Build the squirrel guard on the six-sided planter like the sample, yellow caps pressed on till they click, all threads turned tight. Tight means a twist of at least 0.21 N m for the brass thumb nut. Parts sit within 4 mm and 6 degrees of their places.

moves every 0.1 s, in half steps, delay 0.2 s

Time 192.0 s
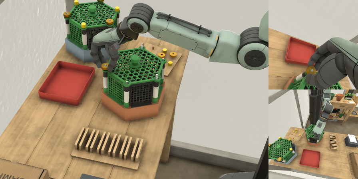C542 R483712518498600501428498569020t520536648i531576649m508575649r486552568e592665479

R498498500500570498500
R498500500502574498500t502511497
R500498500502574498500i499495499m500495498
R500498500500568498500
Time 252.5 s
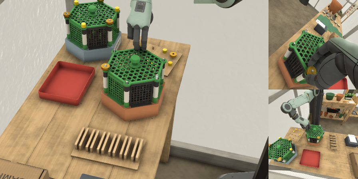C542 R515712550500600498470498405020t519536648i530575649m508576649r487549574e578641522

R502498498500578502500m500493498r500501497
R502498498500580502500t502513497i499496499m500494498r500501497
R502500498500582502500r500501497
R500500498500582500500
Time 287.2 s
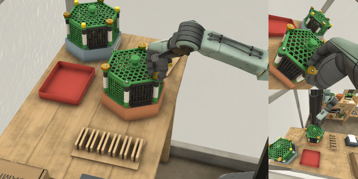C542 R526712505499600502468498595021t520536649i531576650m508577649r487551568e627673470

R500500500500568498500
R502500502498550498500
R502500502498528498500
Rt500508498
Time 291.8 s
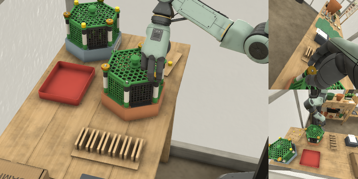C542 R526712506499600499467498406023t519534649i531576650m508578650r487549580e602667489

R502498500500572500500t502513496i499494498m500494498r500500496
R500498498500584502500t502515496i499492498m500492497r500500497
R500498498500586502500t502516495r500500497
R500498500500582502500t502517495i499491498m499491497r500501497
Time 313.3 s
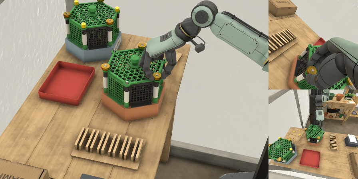C542 R527712505499600500401499512020t520537648i531576650m508577649r487550571e632674469

R500498500500554500500r500501498
R500498500500554500500t501511497
R500498500500556500500
R500498500500558500500i498494498
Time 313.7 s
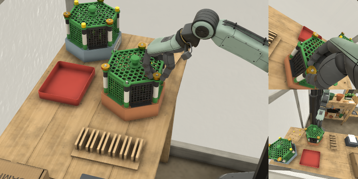C542 R527712505498600501415498552020t520537648i531576650m508577649r487551568e636673468

R500498500500560500500
R502498500500564500500
R500500500500570498500
R500500500500578498500
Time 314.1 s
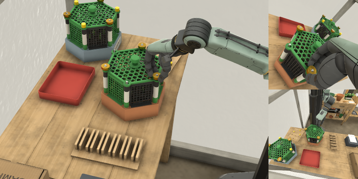C542 R526712505498600501446498584020t520537648i531576650m508577649r487551567e632673469

R502498500500584498500
R502498500500580498500
R502498500500564498500
R502498500500544498500
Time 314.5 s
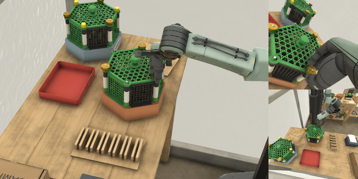C542 R526712505499600502504498600020t521537648i531576650m508576649r487551567e616672470

R502498502500520500500
hold
R504498499
hold
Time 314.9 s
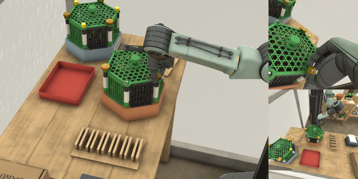C542 R526712505500600502531498595020t521536648i531576650m508576649r487551567e605670470

R500500500500500500500
hold
R502498500
hold
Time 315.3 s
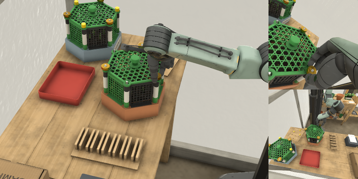C542 R526712505500600502532498595020t521537648i531576650m508576649r487551567e605670470

R500500500
Rt499512497i499493498
hold
hold
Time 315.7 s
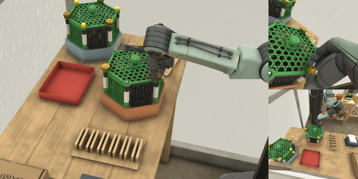C542 R526712505500600502531498595020t521537648i531576650m508576649r487551567e605670470

R502498500t499510497i499494498m500496498
R504498499500496498500t500504499i500498499m500498499
R504498499500486498500t500499500i500501500m500501500
R504498499500472500500
R502496500500444500500t499499500i500501500m500501500
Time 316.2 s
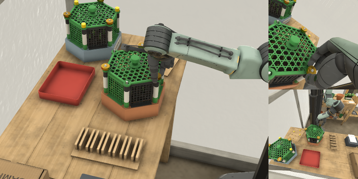C542 R526712505501600502530498595021t521536648i531576649m508576649r487551567e606670470

R502496500500420500500m500501500
R502498500500416502500t499498500i500502500m500502500
R502500502500420502500t499496500i500504500m500505500
R500500500500426502500t500496500i499504500m500504500
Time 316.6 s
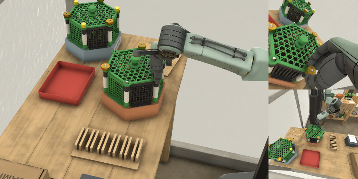C542 R526712505501600502490498600025t521534648i531578650m508578649r487551567e617673470

R500500500500432502500t500498500r500500501
R500500500500438502500t500499500i500501500m500501500r500498506
R500500500498442502500t499499500r500497508
R500498500498444502500r500497508
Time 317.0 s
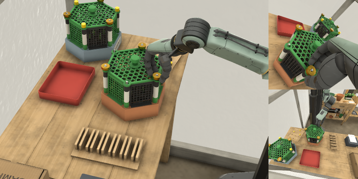C542 R527712505500600502438499578033t520531648i531582650m508582649r487551567e632673469

R502500502500446502500r500499506
R500500502500446502500i500501500r500500504
R500500500500444500500t500499500
R498498500500444500500r500500502
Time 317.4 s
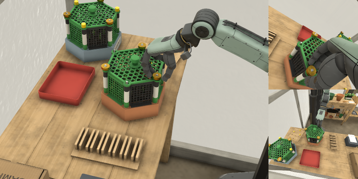C542 R527712505499600501411498545034t520530648i531582650m508583649r487548577e636673468

R500500502500444500500r500500501
R500500502500440500500
R500500502500436500500
R500500502500430498500
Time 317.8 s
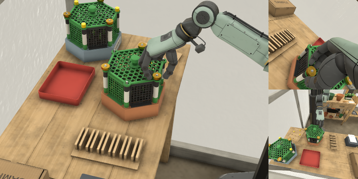C542 R527712505498600500400498503035t520529648i531583650m508583649r487548580e632673469

R500500500500424498500
R498500500500418498500
R498502502500410498500
R498500502500414498500
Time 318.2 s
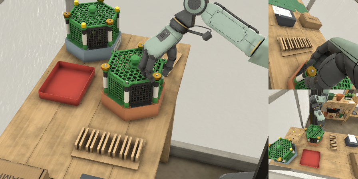C542 R527712505498600500413498451035t520529648i531583650m508583649r487548580e621673477

R500500500500426498500
R500500498500448498500
R500498498500476498500
hold
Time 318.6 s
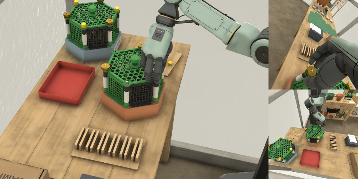C542 R527712506498600499459498409035t520529648i531583650m508583649r487548580e605668488

R502500500500500498500
hold
hold
R500502500t500503500i500498500m500498500
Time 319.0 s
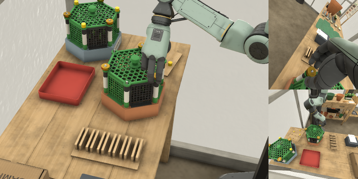C542 R527712506499600498469498405035t520529648i531583650m508583649r487548580e602667489

R500502500t500504500i500496500m500496500
R500502500t500504500i500496500m500496500
R500500500500502500500t500504500i500496500m500496500
R500500500500506500500t500503500i500496500m500496500
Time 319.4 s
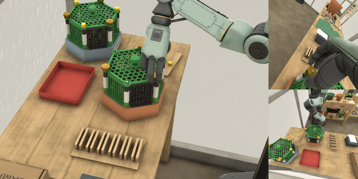C542 R527712506499600498469498405031t520531648i531582650m508581649r487548580e602667489

R500500500500512500500t500503500i500496500m500496500
R502500500500530500500t500503499i499499499m500499499
R502500500500552500500t501510497i499497499m500496498r500500497
R502500500500572500500t502515496i499495498m499494497r500500496
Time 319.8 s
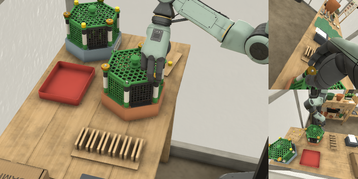C542 R526712506499600498464498407023t520534649i531577650m508577650r487548580e603668489

R502500500500584500500t502515496i499493499m499493498
R502498498500586502500t502516495i499492498m499492497r500500496
R500498498502582502500t502518494i498490497m500491496
R500500498502574502500t502517495i499491497m500492497r500500497
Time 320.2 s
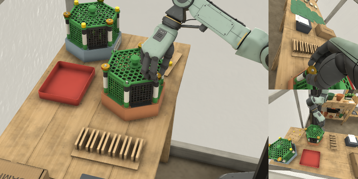C542 R527712506500600498423499436021t519537648i531577649m508577649r487548576e615672481

R500498500500568502500i499490497m500491497r500501497
R500498500500564502500r500501497
R500498500502560500500r500501497
R500498500502558500500t502516496i498492498r500501497
